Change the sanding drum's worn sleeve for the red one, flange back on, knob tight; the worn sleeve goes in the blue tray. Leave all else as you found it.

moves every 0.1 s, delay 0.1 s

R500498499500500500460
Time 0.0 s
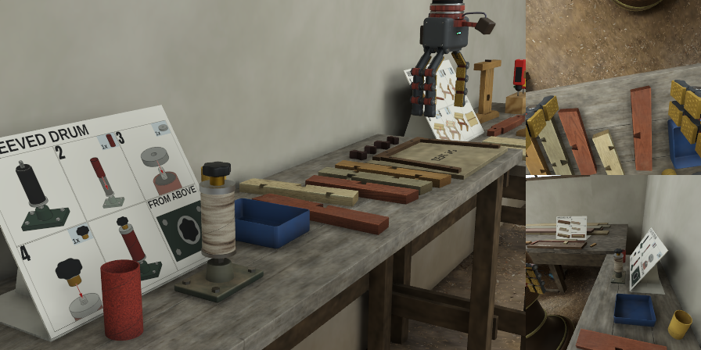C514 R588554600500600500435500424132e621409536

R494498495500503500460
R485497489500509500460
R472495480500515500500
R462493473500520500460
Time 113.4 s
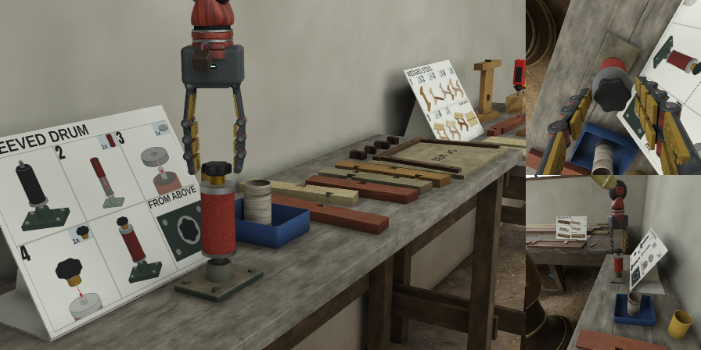C514 R483561533500600500400500498057e567431509

R502498500500442501500
R502499500500443500500
R502498500500443500500
R501498500500443500500
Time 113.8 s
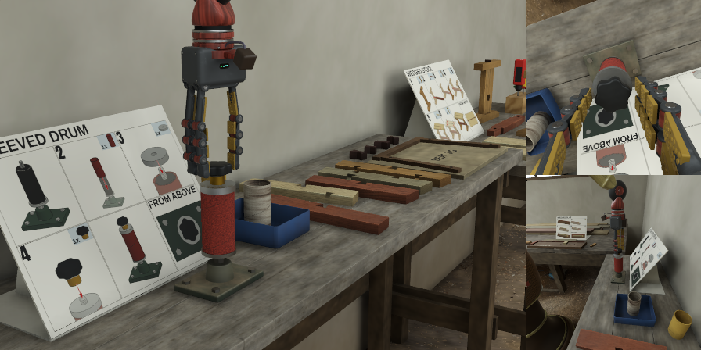C514 R483561532500600500432500426057e567431509

R501498500500442500500
R502498500500442500500
R502498500500442500500
R502498500500442501500
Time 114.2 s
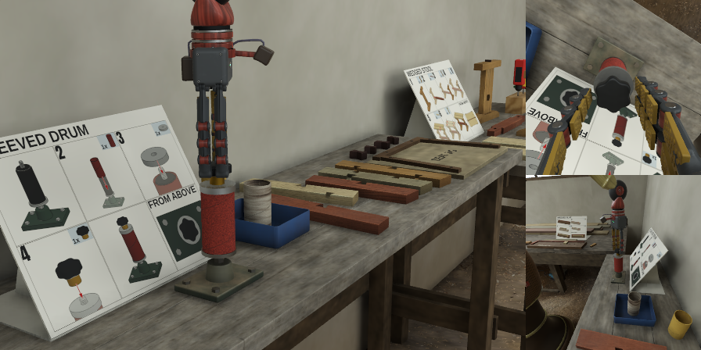C514 R483561532500600500506500400057e567432509

R501498500500442501500
R502498500500443500500
R502498500500443500500
R501499500500443500500
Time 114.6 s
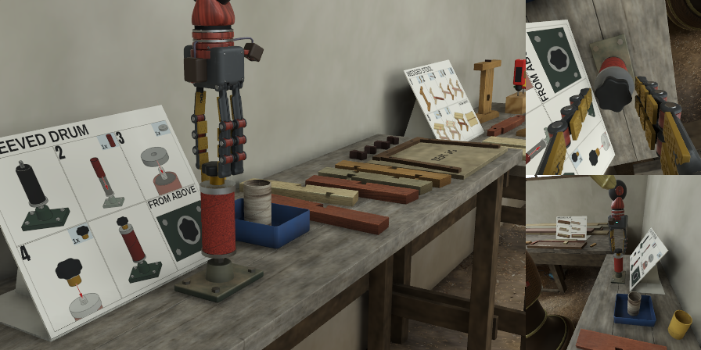C514 R483560532500600500576500435057e567431509

R501498500500442501500
R501498500500442501500
R502498500500442500500
R502498500500454500500
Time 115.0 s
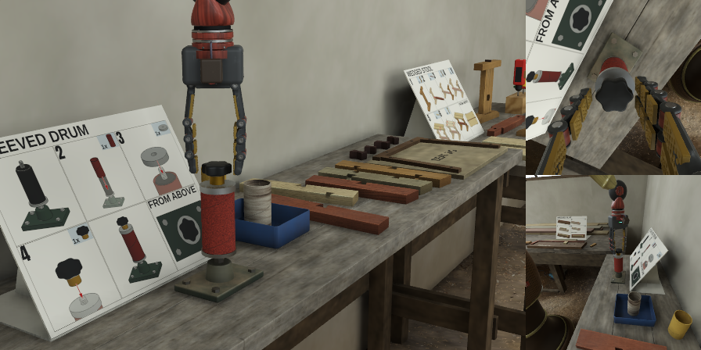C514 R483561532500600500599500510057e567431509

R502498500500476500500
hold
hold
R501498500500500501475
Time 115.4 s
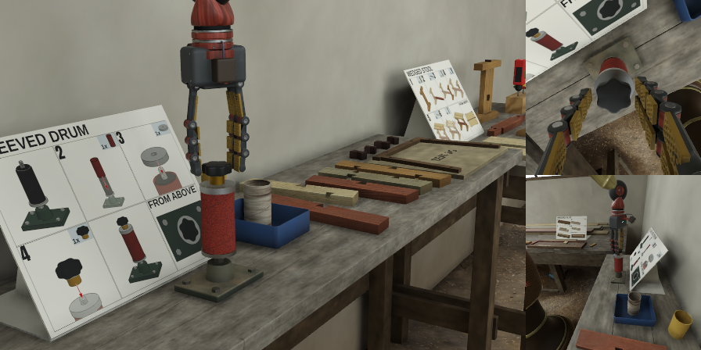C514 R483561533500600500587500550057e567432509

hold
R502498500500500500500
hold
hold
